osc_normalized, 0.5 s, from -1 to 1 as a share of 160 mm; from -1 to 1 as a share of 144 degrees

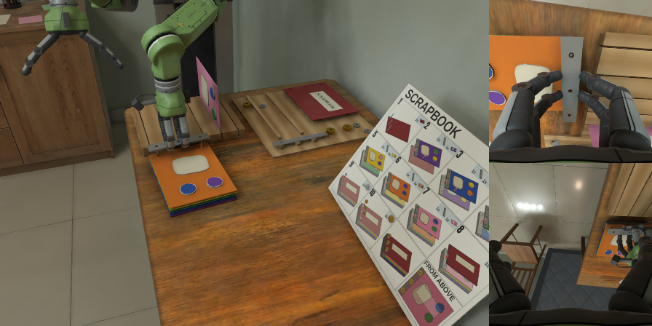R 497 -301 241, 34 0 -94, -23 97 -9, 126, tips 18 -101 127, 18 101 130, -18 102 128, -18 -103 128. L 546 -85 64, 0 1 -100, -97 -25 0, 24, tips 18 20 146, 18 -20 146, -18 -20 146, -18 20 146. Base. Camera 1462 -30 654, -80 11 -59, 14 99 0

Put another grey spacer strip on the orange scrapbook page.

[0.000, 0.000, 0.000, 0.000, 0.000, 0.000, -1.00, 0.000, 0.000, 0.000, 0.000, 0.000, 0.000, 0.000, 0.000, 0.000, 0.000, 0.000, 0.000, 0.003, 0.003, -0.060, 0.000, 0.000, 0.000, 0.87, 0.000, 0.000, 0.000, 0.000, 0.000, 0.000, 0.000, 0.000, 0.000, 0.000, 0.000, 0.000, 0.000, 0.000, 0.000]
